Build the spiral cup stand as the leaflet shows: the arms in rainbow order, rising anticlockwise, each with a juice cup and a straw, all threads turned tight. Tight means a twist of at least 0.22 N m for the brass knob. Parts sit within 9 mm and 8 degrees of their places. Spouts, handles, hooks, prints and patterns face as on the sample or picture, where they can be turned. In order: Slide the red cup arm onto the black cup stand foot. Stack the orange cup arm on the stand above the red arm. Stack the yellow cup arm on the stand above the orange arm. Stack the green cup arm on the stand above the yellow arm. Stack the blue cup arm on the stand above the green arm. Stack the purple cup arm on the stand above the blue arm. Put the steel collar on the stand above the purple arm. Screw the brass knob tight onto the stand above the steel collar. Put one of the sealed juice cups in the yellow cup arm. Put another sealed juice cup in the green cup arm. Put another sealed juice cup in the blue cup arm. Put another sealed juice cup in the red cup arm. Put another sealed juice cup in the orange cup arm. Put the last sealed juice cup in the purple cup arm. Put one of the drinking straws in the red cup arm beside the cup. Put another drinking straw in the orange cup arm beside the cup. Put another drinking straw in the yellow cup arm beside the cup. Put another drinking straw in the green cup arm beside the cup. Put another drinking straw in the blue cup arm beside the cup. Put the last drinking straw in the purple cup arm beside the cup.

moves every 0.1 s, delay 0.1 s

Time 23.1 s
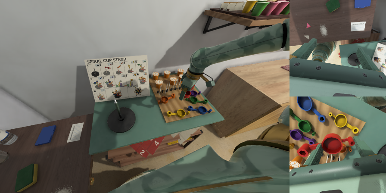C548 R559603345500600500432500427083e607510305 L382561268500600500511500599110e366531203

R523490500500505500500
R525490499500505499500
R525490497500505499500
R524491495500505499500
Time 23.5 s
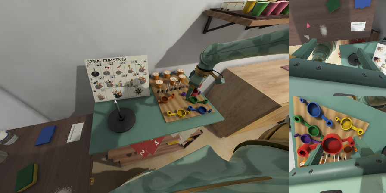C548 R569598345500600500427500431083e614511298 L382561268500600500511500599110e366531203

R523493492500504500500
R521496490500503500500e517512481
R516499488499502499500e519523482
R508503488499500499500e519540486
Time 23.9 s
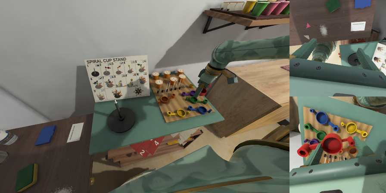C548 R578596342499600500423500436083e621515289 L382561268500600500511500599110e366531203

R499505490500498499500e515549491
R494504493500496499500e508547497
R491503495500495499500e503537501
R488503496500494500500
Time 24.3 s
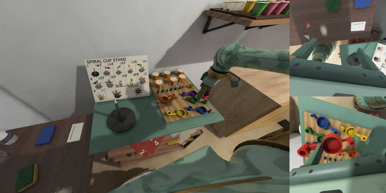C548 R579597338500600500425500434083e627532285 L382561268500600500511500599110e366531203

R485503497500493500500e497523506 Le501500500
R482502497500491500500e494518510
R477500499500488500500e491515515
R473498500500486500500e489514518
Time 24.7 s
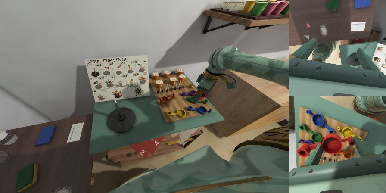C548 R574598337500600500432500427083e626543288 L382561268500600500511500599110e366531203

R472496501500485500500e487513519
R471493501500484500500e486510520
R471491502500484501500e483504522
R471489503500483501500e483499522
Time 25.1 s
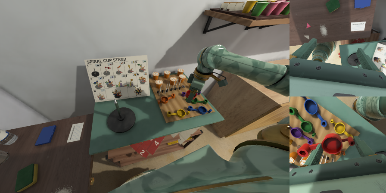C548 R562597337501600500449500414083e621548296 L382561268500600500511500599110e366531203

R472487504500482500500e483496522
R474485504501482500500e482493521
R476484504501483500500e483491519
R478482504500484501500e485488516
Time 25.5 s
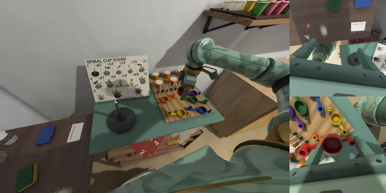C548 R551592339500600500472500404083e613547305 L382561268500600500511500599110e366531203

R481483503500485500500e485488515
R484483504500487500500e486487513
R487484503500489500500e489489510
R489485503500490501500e491489507
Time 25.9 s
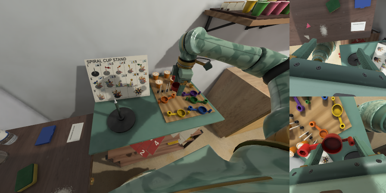C548 R543585341500600500494500400083e607542311 L382561268500600500511500599110e366531203

R492488502500492500500e494489505
R495491502500495500500
R497494501500497500500
hold
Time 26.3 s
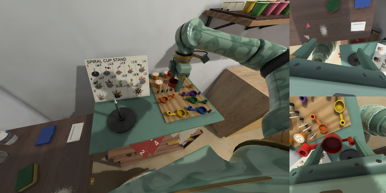C548 R539580342500600500506500400083e604538314 L382561268500600500511500599110e366531203

hold
hold
hold
R492498499501491500500
R483497499501481500500
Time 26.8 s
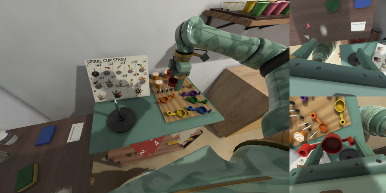C548 R538579342500600500508500400083e604537314 L382561268500600500511500599110e366531203

R474497498500473500500
R469499498500469500500
R467499498500466500500
R468499498500466500500
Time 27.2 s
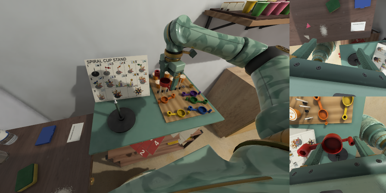C548 R527579342500600500547500412083e596538319 L382561268500600500511500599110e366531203

R468499497500466501500
R467500497500466501500
R467500497501466501500
R467500497501465501500
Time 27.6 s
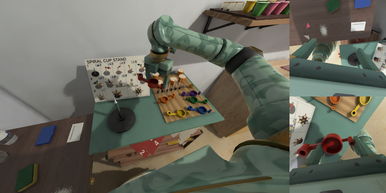C548 R513579341500600500584500445083e583541325 L382561268500600500511500599110e366531203

R467500497500465500500
R468501498500466500500e465513506
R468502498500466501500e467512504
R468504498501466501500e469508502
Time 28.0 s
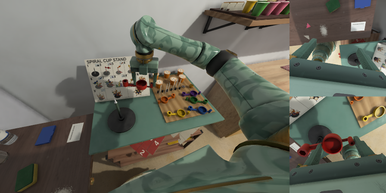C548 R500579340500600499600500493083e569545329 L382561268500600500511500599110e366531203

R468506497501466501500
R470510497500468501500e470510499
R478515498500477501500e479513498
R488517499501487500500
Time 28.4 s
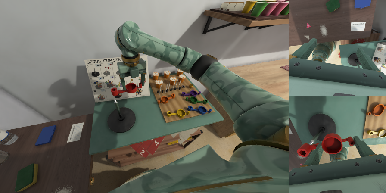C548 R487583340500600499592501539083e556549329 L382561268500600500511500599110e366531203

R496511499
hold
hold
hold
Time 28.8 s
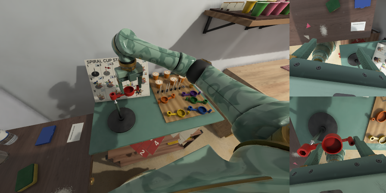C548 R484586339500600500589500546083e552553328 L382561268500600500511500599110e366531203

R501509500
R502518500
R502520500
R501516500
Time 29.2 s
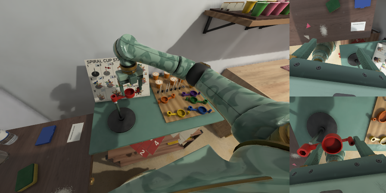C548 R485591339500600500589500545083e553556328 L382561268500600500511500599110e366531203

R500514500
R500515499
R501524500
R500534500
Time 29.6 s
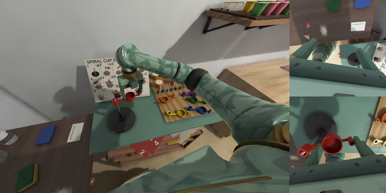C548 R485598339500600500589500545083e553561326 L382561268500600500511500599110e366531203

R500541500e499535486
R500544500
R500546500
R500544500
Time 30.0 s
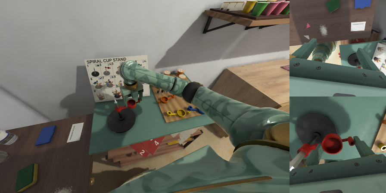C548 R485616339500600499589500545083e553574321 L382561268500600500511500599110e366531203

R500537500
R501529499
R501521499
R500514500
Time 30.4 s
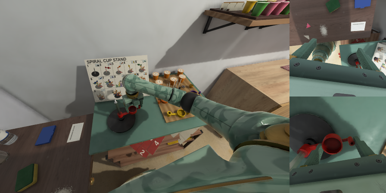C548 R485631340500600500589500545083e552584315 L382561268500600500511500599110e366531203

R500507500
hold
hold
hold
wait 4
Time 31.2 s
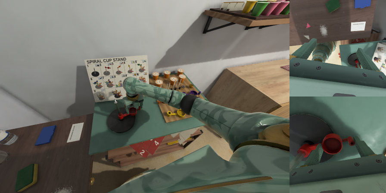C548 R485633340500600500589500545083e552585314 L382561268500600500511500599110e366531203

R500499499500499500513
hold
hold
R501499500
hold
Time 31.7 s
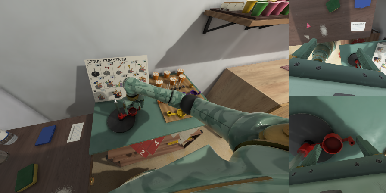C548 R485633339500600500589500546096e552585314 L382561268500600500511500599110e366531203

hold
hold
R500489500
R503478501
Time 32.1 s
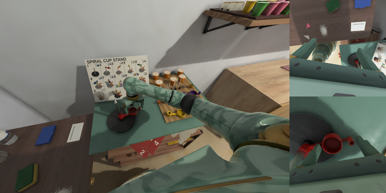C548 R485633339500600500589500546096e552585314 L382561268500600500511500599110e366531203

R517473508e515489508
R533475516
R546483522
R552491525
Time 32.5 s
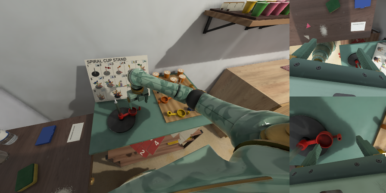C548 R494623344499600500589500546096e558581317 L382561268500600500511500599110e366531203

R554498526499501500500
R554501526500501500503e536499493
R552504525
R549505524
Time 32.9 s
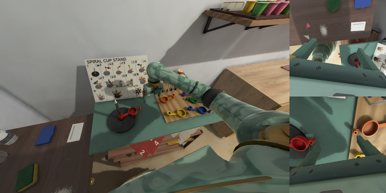C548 R516622355499600500589501545099e575579316 L382561268500600500511500599110e366531203

R543509521
R537513517
R524516511
R512517506
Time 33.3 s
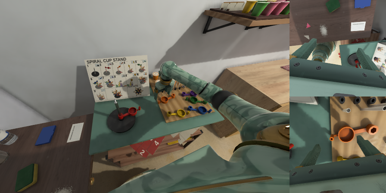C548 R534626363499600500589501545099e584579313 L382561268500600500511500599110e366531203

R504512502
R501504500
hold
hold
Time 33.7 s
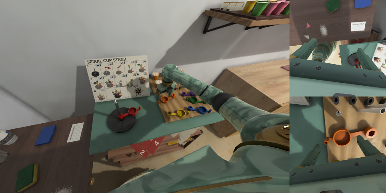C548 R535630364499600500589501545099e585580311 L382561268500600500511500599110e366531203

R499508499
R499516500
R499519499
R500516499
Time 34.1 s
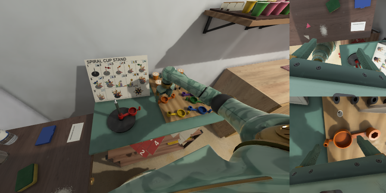C548 R535633364499600500589501545099e584582311 L382561268500600500511500599110e366531203

R500510499
hold
R501500500
R501499500500500500480
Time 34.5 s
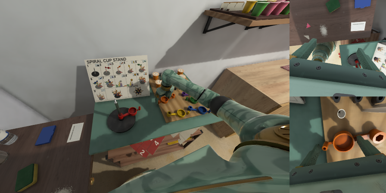C548 R535638364499600500589501545099e583584310 L382561268500600500511500599110e366531203

hold
hold
R500500500500501500493
hold
hold
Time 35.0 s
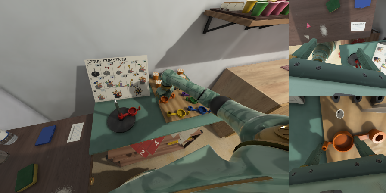C548 R535638364499600500589501545083e583584310 L382561268500600500511500599110e366531203

R499488499
R495476499500503500500
R484464497500514500500
R472460495500524500500
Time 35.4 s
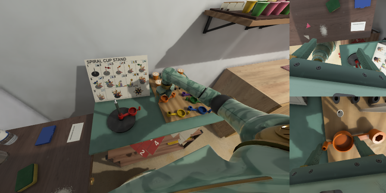C548 R534633363499600500590501543083e584582311 L382561268500600500511500599110e366531203

R463460494500531500500
R459464493499534500500
R459467493499535500500
R459469493500535500500
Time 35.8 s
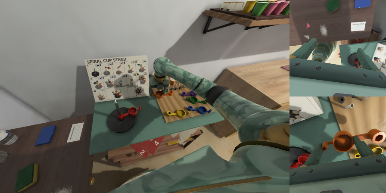C548 R520618361499600500600500503083e577574318 L382561268500600500511500599110e366531203

R459470493500536500500
R459471493500536500500
R459471492500535501500
R458470492500535501500
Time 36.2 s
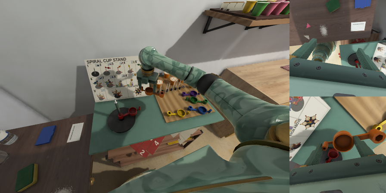C548 R503605359500600500589500454083e565564325 L382561268500600500511500599110e366531203

R459470493500535501500e465475507
R459471493500535500500
R459472493500536500500
R459473493500536501500
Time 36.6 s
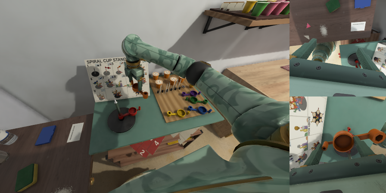C548 R486593356500600500555500416083e551553328 L382561268500600500511500599110e366531203

R460477493501535501500
R462483493501533501500
R473496495500523500500
R485507497500513500500
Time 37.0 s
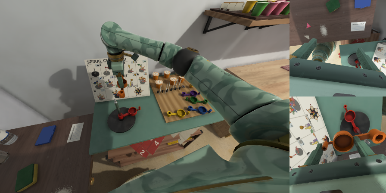C548 R469584353500600501507501400083e535542327 L382561268500600500511500599110e366531203

R495509499
hold
R501500499500500501500
hold
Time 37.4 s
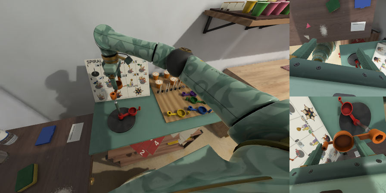C548 R465586352500600501495501400083e531542325 L382561268500600500511500599110e366531203

hold
R500508499
R501516499
R501519499499500499500
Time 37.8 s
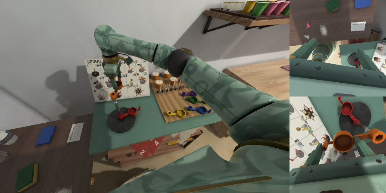C548 R465587352499600501495501400083e531543325 L382561268500600500511500599110e366531203

R501516499
R500513499500500500500
R500512499
R501517500
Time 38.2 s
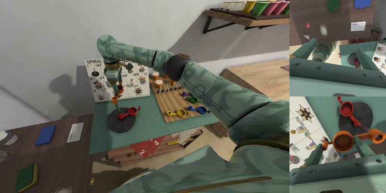C548 R465595352500600500495500400083e531547325 L382561268500600500511500599110e366531203

R500525500
R500533500
R500538499
R501541499
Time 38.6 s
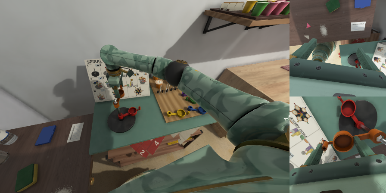C548 R465605352500600500495500400083e531553324 L382561268500600500511500599110e366531203

R500540500
R500533500
R500524499
R501516499
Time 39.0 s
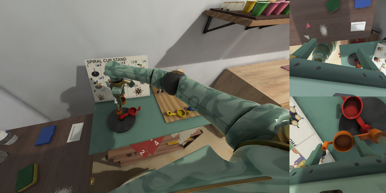C548 R465620352500600500495500400083e529562321 L382561268500600500511500599110e366531203

R501512500
R500506500
hold
hold
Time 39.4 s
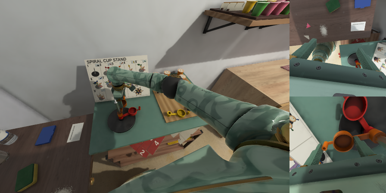C548 R465627352500600500495500400083e529564320 L382561268500600500511500599110e366531203

hold
R501500499500500500513
hold
hold
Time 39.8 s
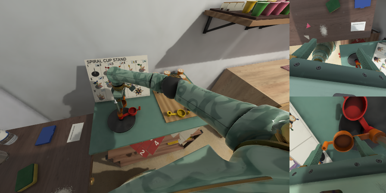C548 R465627352500600500495500400096e529564320 L382561268500600500511500599110e366531203

R500499500
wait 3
R501488500
R504476499500502500500
R522472497500510500500
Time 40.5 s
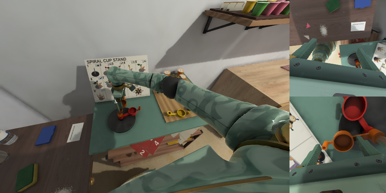C548 R465625352500600500495500400096e529564320 L382561268500600500511500599110e366531203

R542478494500518500500
R558487492500523500500
R563497490499525500500
R565503489499527500500
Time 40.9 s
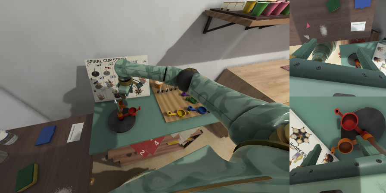C548 R479616350500600501474501404096e548561326 L382561268500600500511500599110e366531203

R565505489499527500500
R565505490498527500500
R566506490498527500500
R566506490499527499500
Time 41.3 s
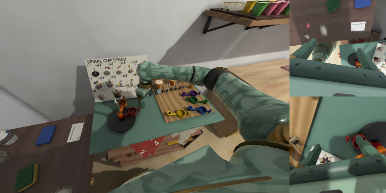C548 R506617346499600501439500420096e575559325 L382561268500600500511500599110e366531203

R565506489499527499500
R565506489499527500500
R565506490499526500503
R563506490499525500500
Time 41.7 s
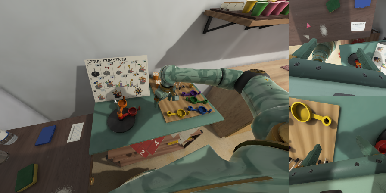C548 R533620341500600500414500449096e599556315 L382561268500600500511500599110e366531203

R559508491500524499500
R552511492500522499500
R545515493500518500500
R530518495500512500500
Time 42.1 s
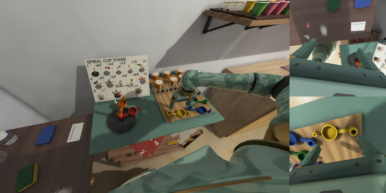C548 R557623337500600500402500482099e616551301 L382561268500600500511500599110e366531203

R516519497499506500500
R506512499
R501504500500501499500
hold
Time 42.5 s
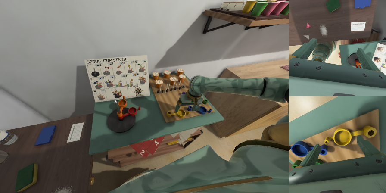C548 R566630336499600499400499494099e620550296 L382561268500600500511500599110e366531203

hold
R500508499
R500516499500500501500
R500520500
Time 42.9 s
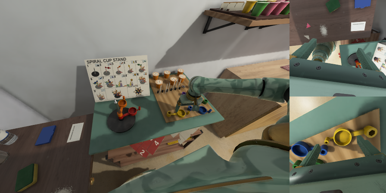C548 R565631336500600500400500494099e620551297 L382561268500600500511500599110e366531203

R500517500
R500510499
hold
hold
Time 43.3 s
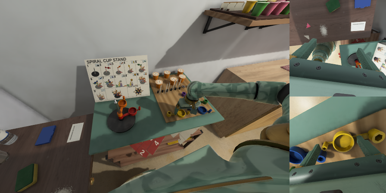C548 R565638336500600500400500494099e619553297 L382561268500600500511500599110e366531203

R500500500500500500480
hold
hold
R500499500500500500493
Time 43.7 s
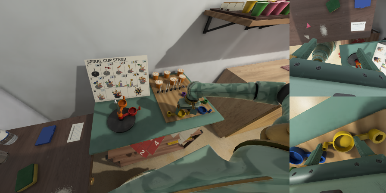C548 R565638336500600500400500494083e618553297 L382561268500600500511500599110e366531203

hold
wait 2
R500488500500499500500
R496474501500497500500
R484462503500491500500
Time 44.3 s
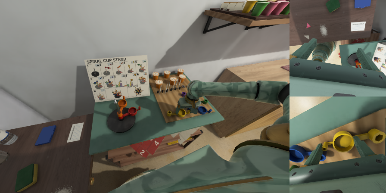C548 R565635336500600500400500493083e619553297 L382561268500600500511500599110e366531203

R469457506500482500500
R455459509500474500500
R447466511500469500500
R441472511500466500500
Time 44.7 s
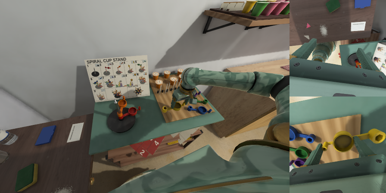C548 R551618339500600500406500465083e615551302 L382561268500600500511500599110e366531203

R439476509500465500500
R438477507500464500500
R438477506500464500500
R438477505500464501500
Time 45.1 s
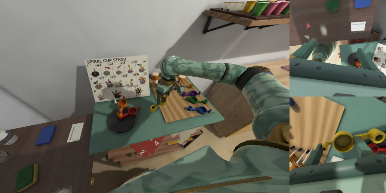C548 R529609342500600499431500427083e596554317 L382561268500600500511500599110e366531203

R439478504501464501500
R439478503501464501500
R439478501500464500500
R438477499500464500500
